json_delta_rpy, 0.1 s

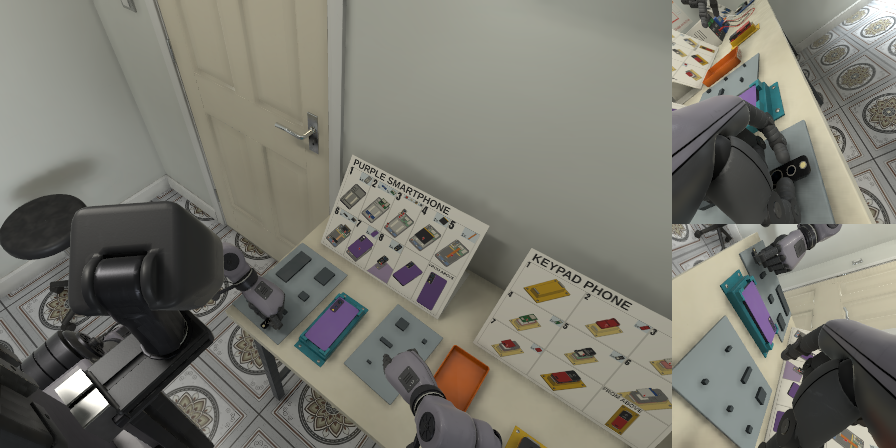R 482 -162 142, 57 3 -82, 8 99 8, 72, tips 15 -13 123, 26 105 125, 5 44 74, -11 40 66, -27 38 59. L 410 216 13, 0 -4 -100, -16 99 -4, 6, tips 15 -31 108, 22 -60 110, 5 -44 69, -11 -40 61, -27 -38 56. Base. Camera 131 -240 1021, 50 41 -76, 64 -77 1

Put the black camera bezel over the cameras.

{"right": {"grip": 0.74}, "left": {"grip": 0.00, "middle": {"middle_x": 0.0, "middle_y": 0.0, "middle_z": -1.0}, "little": {"little_x": 0.0, "little_y": 0.0, "little_z": -1.2}}}
